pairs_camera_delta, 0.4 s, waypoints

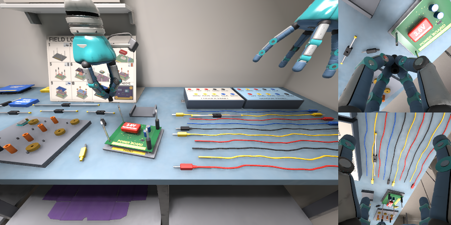R 303 -120 283, -18 83 53, -54 36 -76, 126, tips 0 -73 123, 72 0 123, 0 72 123, -72 0 123. L -165 -56 305, -1 82 57, 97 13 -18, 6, tips 0 10 123, 10 0 123, 0 -10 124, -10 0 124. Base. Head 0 34. Camera 267, 0 -82 -57

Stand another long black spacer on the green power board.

R: position x=+0 y=+0 z=+0 index index_x=+0 index_y=+0 index_z=+0 ring ring_x=+0 ring_y=+0 ring_z=+0 | L: position x=+12 y=+3 z=+5 rotation rx=-0.1 ry=-0.8 rz=-0.6 grip=-6 thumb thumb_x=+0 thumb_y=-7 thumb_z=-4 index index_x=-10 index_y=+0 index_z=-6 middle middle_x=+0 middle_y=+12 middle_z=-6 ring ring_x=+11 ring_y=+0 ring_z=-6 | base forward=+0 left=+0 turn_left=+0.0
